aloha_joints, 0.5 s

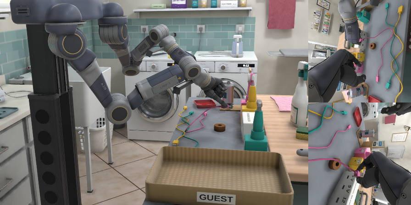R joints -45 37 19 78 12 -66 -83, 557 140 115, 65 4 -76, -5 100 0, 4, tips 6 32 124, 17 57 125, 7 45 63, -10 43 56, -22 42 51. L joints 87 53 -77 134 51 -83 -16, 400 271 188, 27 32 -91, -77 64 0, 15, tips 15 -26 124, 15 -68 125, 6 -44 75, -10 -40 66, -21 -39 59. Torso joints 636. Base. Camera 642 -1280 517, -24 93 -27, 97 24 -2
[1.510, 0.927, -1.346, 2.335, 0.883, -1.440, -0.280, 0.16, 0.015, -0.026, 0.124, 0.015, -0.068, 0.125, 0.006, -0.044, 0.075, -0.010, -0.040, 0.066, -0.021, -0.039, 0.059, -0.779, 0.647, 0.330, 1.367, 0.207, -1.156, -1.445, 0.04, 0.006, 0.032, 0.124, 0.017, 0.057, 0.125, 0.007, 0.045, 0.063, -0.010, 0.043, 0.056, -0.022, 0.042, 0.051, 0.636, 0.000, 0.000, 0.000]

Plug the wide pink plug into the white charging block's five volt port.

[1.510, 0.926, -1.346, 2.335, 0.883, -1.440, -0.280, 0.16, 0.015, -0.026, 0.124, 0.015, -0.068, 0.125, 0.006, -0.044, 0.075, -0.010, -0.040, 0.066, -0.020, -0.039, 0.060, -0.745, 0.639, 0.325, 1.277, 0.308, -1.102, -1.571, 0.00, 0.016, 0.045, 0.120, 0.018, 0.045, 0.121, 0.007, 0.045, 0.063, -0.010, 0.042, 0.056, -0.021, 0.041, 0.051, 0.636, 0.000, 0.000, 0.000]
